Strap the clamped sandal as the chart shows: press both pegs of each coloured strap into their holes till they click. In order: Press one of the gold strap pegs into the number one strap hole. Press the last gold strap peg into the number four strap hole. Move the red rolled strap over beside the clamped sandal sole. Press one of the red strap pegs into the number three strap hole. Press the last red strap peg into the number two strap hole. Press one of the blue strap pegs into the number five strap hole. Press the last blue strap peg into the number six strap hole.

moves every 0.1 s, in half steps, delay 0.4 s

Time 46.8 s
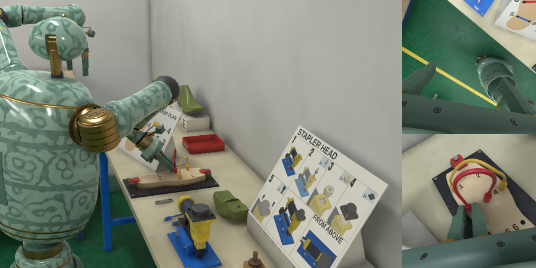C521 R479711713571570495493500400011e475625673 L382639783500600500566499425110e321584745

R499498498
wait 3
R499498498500500500500
hold
hold
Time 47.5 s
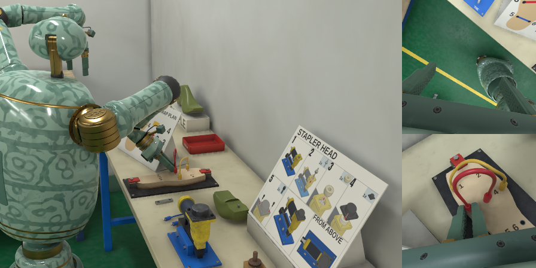C521 R479711713571571495493500400011e476625672 L382639783500600500566499425110e321583745

hold
R499498498500500500510
R499498498500500500507
hold
R500500500
R498500501
R491496499500500506500
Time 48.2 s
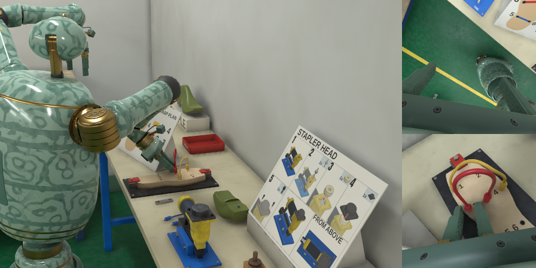C521 R479711713570571495493500400021e476625672 L382639783500600500566499425110e321583745

R480494499500500515500
R474492500501500523500
R473492498502498527500
R483490490503488523500
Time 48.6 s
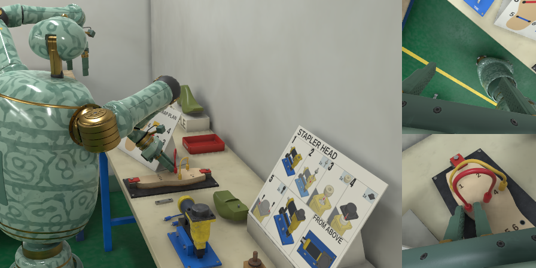C521 R479711713570571495493500400018e476625672 L382639783500600500566499425110e321583745

R495488476501480514506
R505484464500474506500
R511486457498474501500
R512488465500478500500
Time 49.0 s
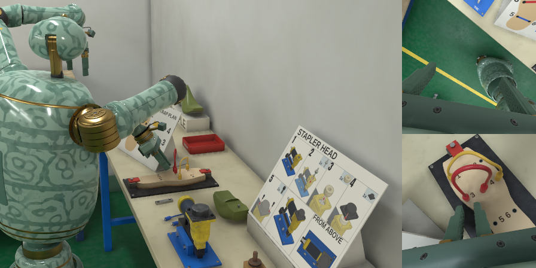C521 R473709713557582497495500400018e480624669 L382639783500600500566499425110e321584745

R506492478500484500500
R503496490
hold
hold
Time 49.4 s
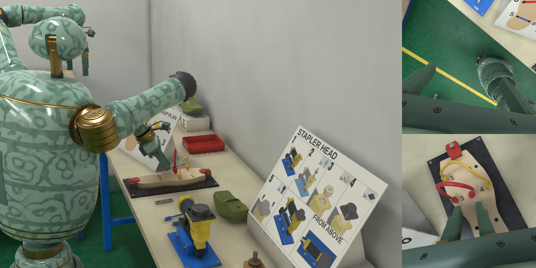C521 R475707705553584507514500401024e488619661 L382639783500600500566499425110e321584745

hold
R506504500
R514510503
R521510504501500497500
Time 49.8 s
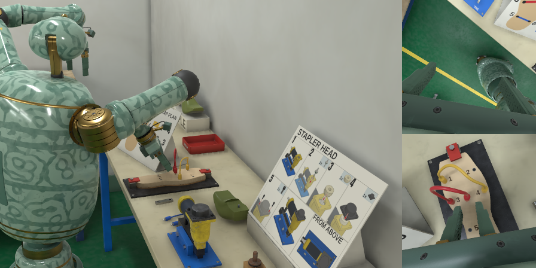C521 R476706704553584510519500402024e490617658 L382639783500600500566499425110e321584745

R525508503
R522506502
R516504502
R512502502
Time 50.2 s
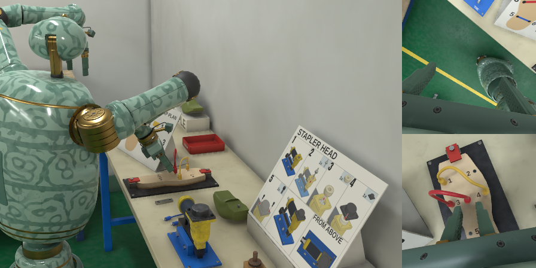C521 R478707704553584510519500402024e491618658 L382639783500600500566500425110e321583745

R509500501
R504500500
hold
hold
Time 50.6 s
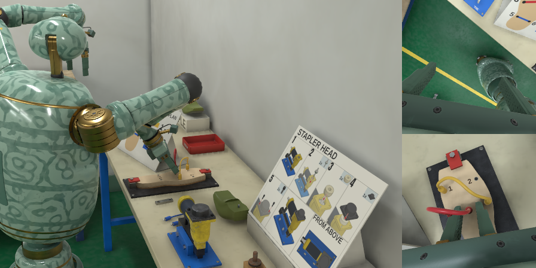C521 R482709705554584510519500402024e492619656 L382639783500600500566500425110e321583745

R500498500500500500476
hold
hold
R499500498
hold
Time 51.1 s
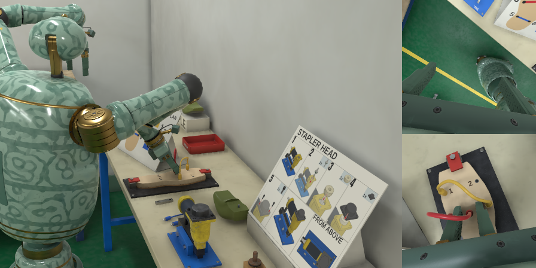C521 R483709705554584510519500402024e493619656 L382639783500600500566499425110e321583745

hold
R497482499
R497460499
R500442500
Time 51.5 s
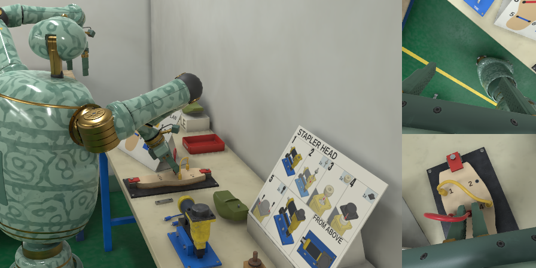C521 R483709705554584510519500402011e493619656 L382639783500600500566499425110e321583745

R502432499500498500500
R504430499500492500500
R506436498500486500500e507460465
R510460498500478500500e516480464
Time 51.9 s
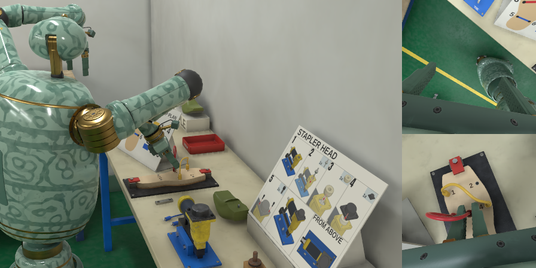C521 R483703705553584510519500402011e493616655 L382639783500600500566499425110e321584745

R516484498500470500500
R520498496500466500500
R522498496502466499500
R525496497502466499500
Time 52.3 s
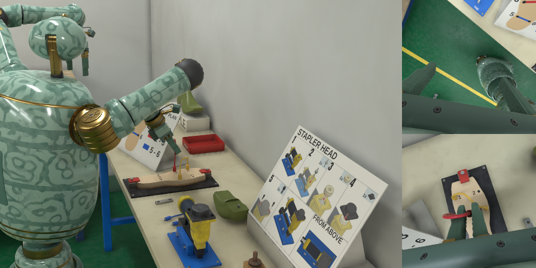C521 R484689705552584514526500404011e493606649 L382639783500600500566499425110e321583745

R528496495502466499500
R526496496502466499500
R524496495502468499500
R522494496502468499500
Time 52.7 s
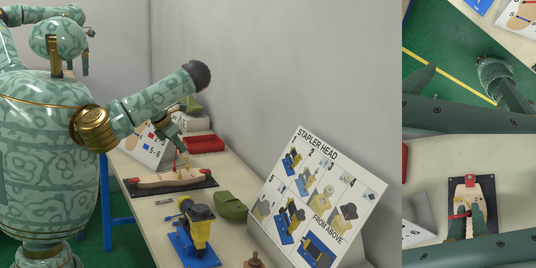C521 R488689704547584527550500413011e498605640 L382639783500600500566499425110e321583745

R520496496502468499500
R515512494503472501500
R509536496503480501500
R506556498503490501500
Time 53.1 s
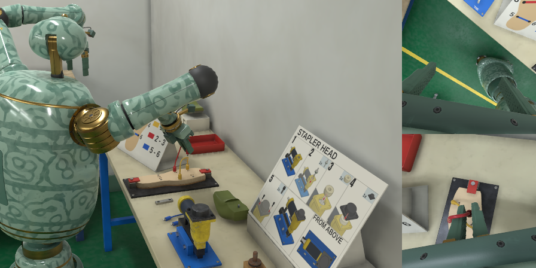C521 R494689704539584538570499429011e503606629 L382639784500600500566499425110e321583745

R502566499500496500500
R500560500
R500544500
R499522498
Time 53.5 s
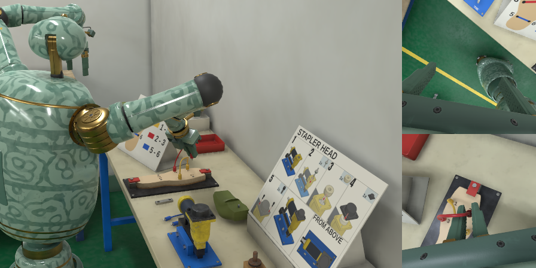C521 R497695703531584545582500443011e507610622 L382639783500600500566500425110e321583745

R499506498
hold
hold
R502500499
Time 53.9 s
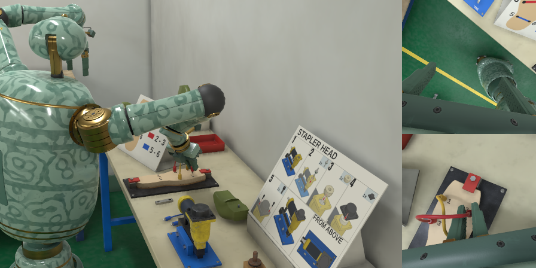C521 R497706703531584545583500444011e509619625 L382639783500600500566499425110e321583745

R504504500
R504508500
R502508499
R499508498
R497508499
R500510500
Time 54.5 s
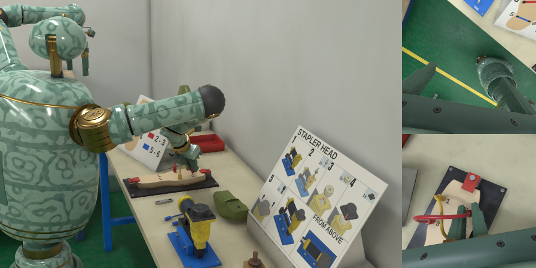C521 R498707703531584545583500444011e509620625 L382639783500600500566500425110e321583745

R500510500
R499512498
R500514500
R500516500
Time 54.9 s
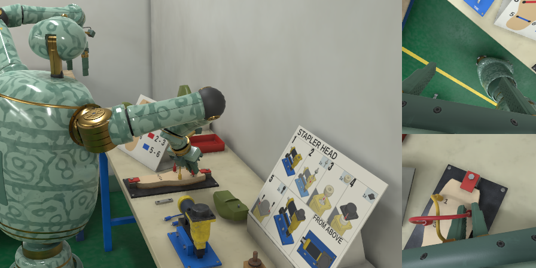C521 R498709703531584545583500444011e509621625 L382639783500600500566500425110e321583745

R500520500
R500522500
hold
hold
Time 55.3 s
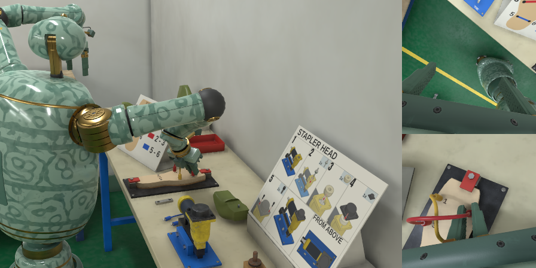C521 R498710703531583546583500444011e509622625 L382639783500600500566500425110e321583745

hold
hold
R500508500
R500504500
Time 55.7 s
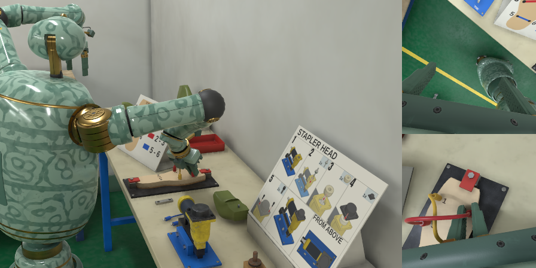C521 R498711703532583546583500444011e509623626 L382639783500600500566499425110e321583745

R500500500
R500498500
hold
hold
R500496500500500500510
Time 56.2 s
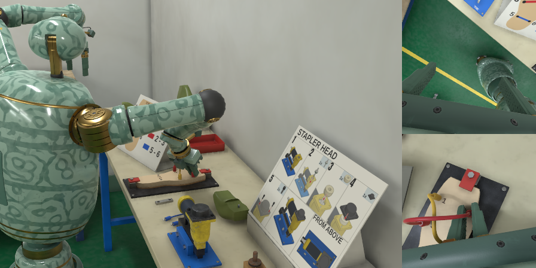C521 R498711703531583545583500444011e509623626 L382639783500600500566499425110e321584745

R500496500500500500507
hold
hold
R494490491493500505500
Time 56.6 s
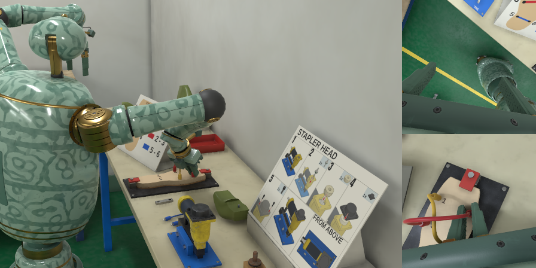C521 R498711703531584545583500444011e509623626 L382639783500600500566500425110e321583745

R488470481482500514500
R483450468470502521500e491448488
R478442455459502527500e491452484
R474454439453504534500e492464486 Le500498500
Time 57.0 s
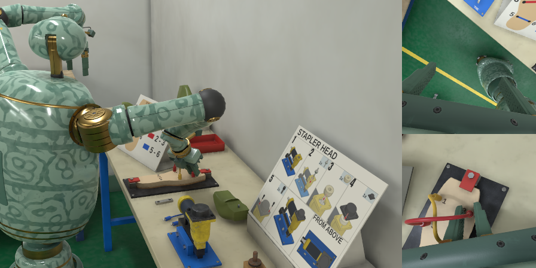C521 R498711703530584544583500444018e509623626 L382639783500600500566500425110e321583745

R475474426452510536500
R474490413454512536540
R476496402458512534540
R475498394461512533540
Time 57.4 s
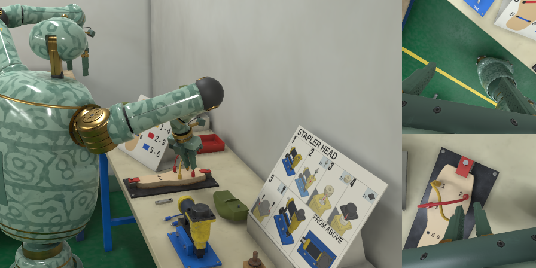C521 R494700695516596522582500442018e507613623 L382639783500600500566499425110e321584745

R475498394466512529527e514524449
R475498394466512529500e516538442
R474500392465512531500e513542441
R475498396463512536500e510544444
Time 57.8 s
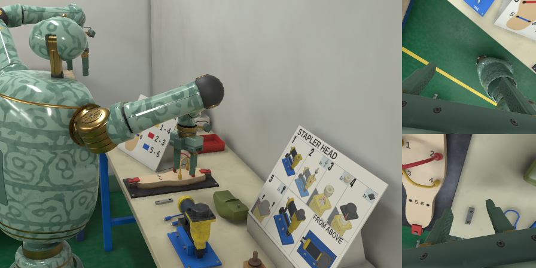C521 R489698676491599491576501435069e507611619 L382639783500600500566499425110e321583745

R477498404462514539500e507550454
R481512421465512536500e507552469
R487536447476508527500
R492548469486504514500
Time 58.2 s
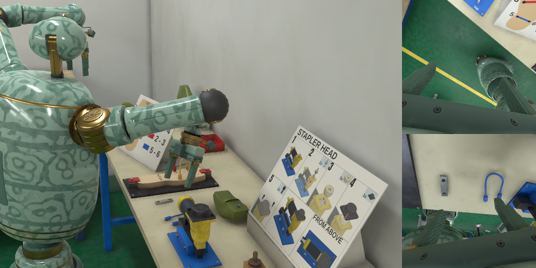C521 R484698654468590469570501428085e510617606 L382639783500600500566499425110e321583745

R496540484493502505500
R498526494
hold
R500502500
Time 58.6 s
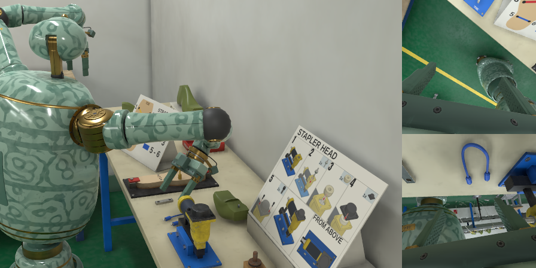C521 R481703640446572456564501423085e512628599 L382639783500600500566500425110e321584745

hold
hold
R496510495500500500460
R492522490500500500460
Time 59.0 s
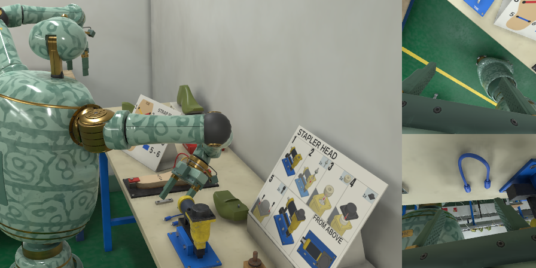C521 R480707638445570455564500423085e512631600 L382639783500600500566500425110e321584745

R490534487500500500460
R491540488502500499474
R493538492
R497528497
R500518500
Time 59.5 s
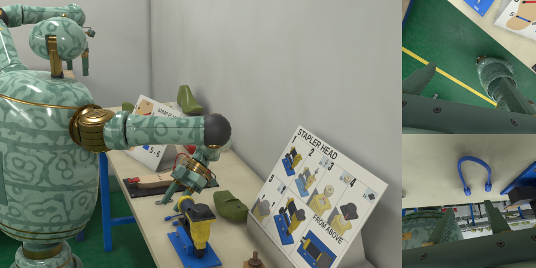C521 R479711637445570455564500423043e512633600 L382639783500600500566500425110e321584745

R500510500
hold
hold
R500500500500500500474
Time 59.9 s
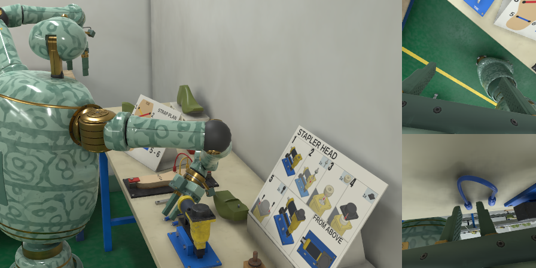C521 R478718636445571455564500423026e512637601 L382639783500600500566500425110e321584745

hold
hold
hold
hold
hold
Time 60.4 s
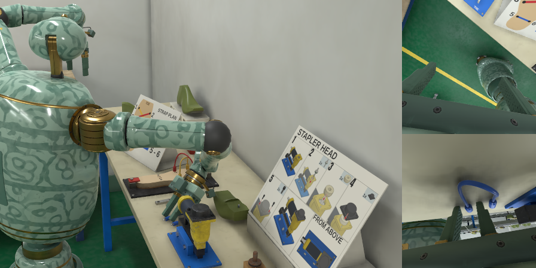C521 R478719636445571455564500423022e512638601 L382639783500600500566500425110e321584745

R499474498
R498444501
R497418503501502497500
R497406508502502495500
R495408519510504487500
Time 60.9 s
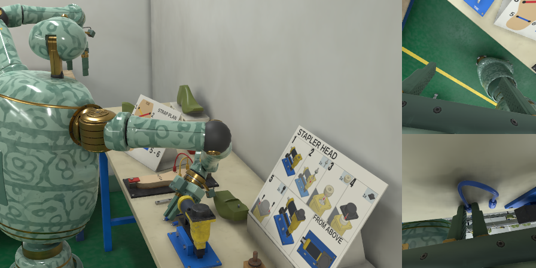C521 R478719636445571455564500423011e512638601 L382639783500600500566500425110e321584745

R494422533519506477500
R491448549525510466500e492466486
R489470563530514458500e495472498
R486476577532514455500e498472522
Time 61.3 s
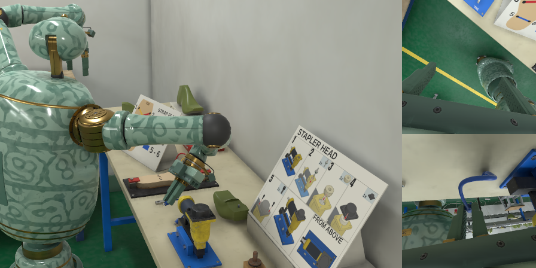C521 R478703637447573457563500422011e511630596 L382639783500600500566500425110e321584745

R483476587532514455500
R482474595532512455500
R482472600530512456500
R482472600526512457500
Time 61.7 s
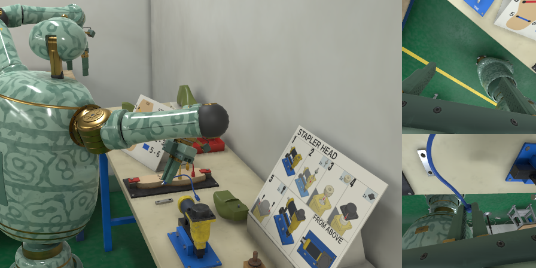C521 R476691647464590474557499418011e510622592 L382639783500600500566500425110e321584745

R482472600525512455500
R482472600526512453500
R482474595526512451500
R485478586523512450500
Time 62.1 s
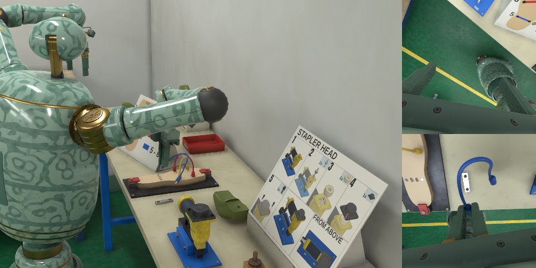C521 R472685667496600497549499413011e509614606 L382639783500600500566500425110e321583745

R487484574522512448500
R488508561520512453500
R491540547516510459500
R495572530509506475500
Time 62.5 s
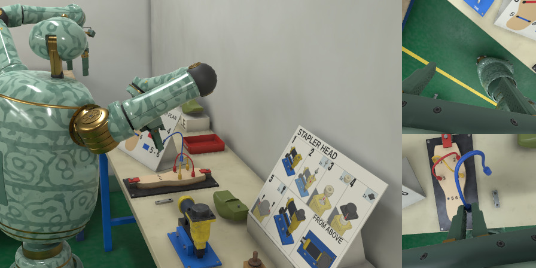C521 R468680688531594514541500409011e501603632 L382639783500600500566500425110e321583745

R498592516504502490500
R500592506
R498578501
R497556499500500500500
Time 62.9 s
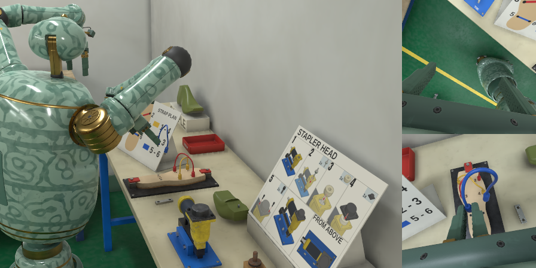C521 R466682701562575521533500405011e482599656 L382639783500600500566500425110e321583745

R499536498
R501518497
R500506500
hold
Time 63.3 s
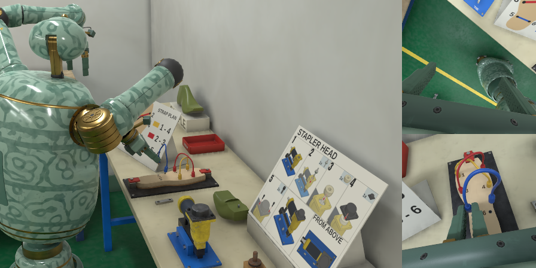C521 R466700704566572522532501405011e478611667 L382639783500600500566500425110e321584745

hold
R499500498
R497504499499500498500
R497506499
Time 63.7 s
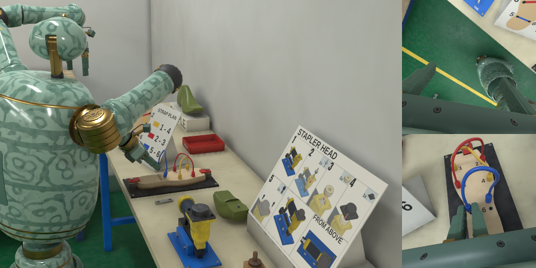C521 R466705704566572522532501405011e477615669 L382639783500600500566500425110e321584745

R497508497499500498500
R497510497
R499510498
R500510500
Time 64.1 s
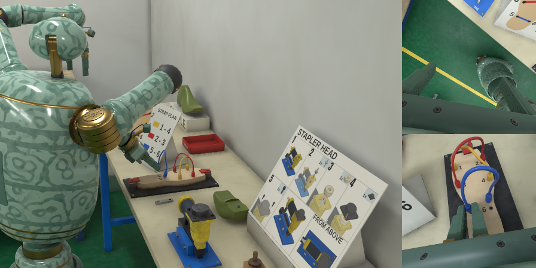C521 R465706704566572522532500405011e477616670 L382639783500600500566500425110e321584745

R500508500
R499508498
R499510498
R499512498
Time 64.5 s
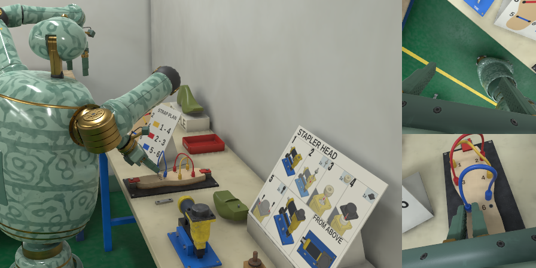C521 R465708704567571522532500405011e476617671 L382639783500600500566499425110e321584745

R499512498
R499514498e506518500
R499516498
hold
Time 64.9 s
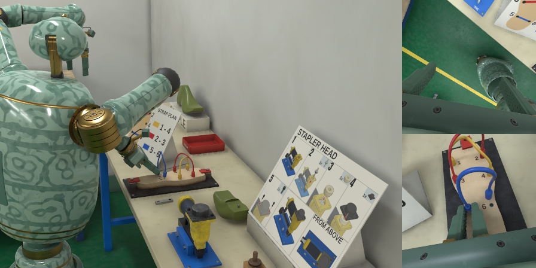C521 R465710704567571522532500405011e475619671 L382639783500600500566500425110e321583745

hold
R499506498
R499504498
R499500498
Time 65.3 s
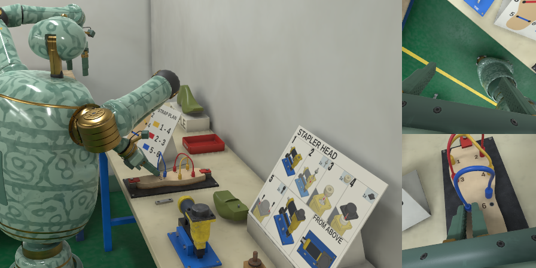C521 R465711704568570523532500405011e475620672 L382639783500600500566499425110e321583745

R499498498
R497496499
hold
hold
